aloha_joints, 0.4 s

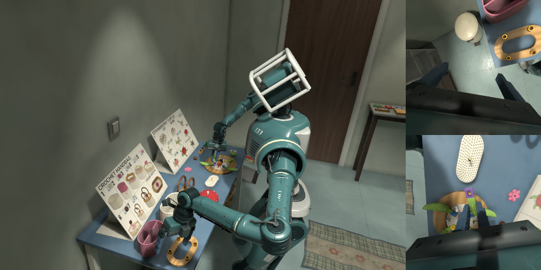R joints 81 85 -112 128 -116 61 -51, 318 -342 100, 13 2 -99, 97 19 13, 16. L joints 31 79 -37 115 -116 80 -15, 426 417 189, 28 13 -95, -70 -65 -30, 110. Torso joints 420. Base. Camera 256 1146 1003, 8 -89 -45, -100 -10 2
[0.547, 1.373, -0.641, 2.011, -2.024, 1.395, -0.264, 1.00, 1.421, 1.481, -1.959, 2.238, -2.026, 1.067, -0.885, 0.14, 0.420, 0.000, 0.000, 0.000]

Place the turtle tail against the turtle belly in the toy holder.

[0.548, 1.372, -0.641, 2.011, -2.025, 1.397, -0.263, 1.00, 1.394, 1.708, -1.910, 2.095, -1.846, 1.066, -1.064, 0.00, 0.420, 0.000, 0.000, 0.000]
